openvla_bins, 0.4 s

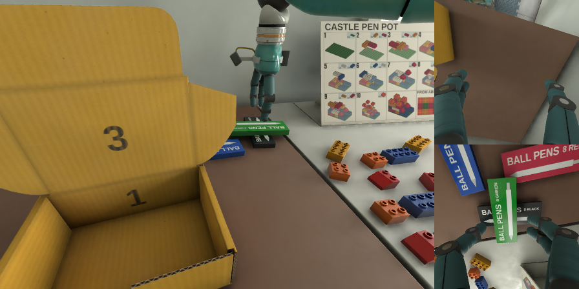R 113 -96 478, 1 83 56, -2 -56 83, 70, tips 0 -44 145, 12 43 147, -12 43 147. L -399 46 148, 0 83 55, -93 21 -31, 126, tips 0 76 145, 12 -74 147, -12 -74 147. Base. Head -22 34. Camera 1048, 0 -83 -56

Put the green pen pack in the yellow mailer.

128 159 148 128 128 128 142 128 128 128 128 128 128 128 128 128 128 128 128 128 128 128 255 128 128 128 128 128 128 128 128 128 128 128 128 128 128
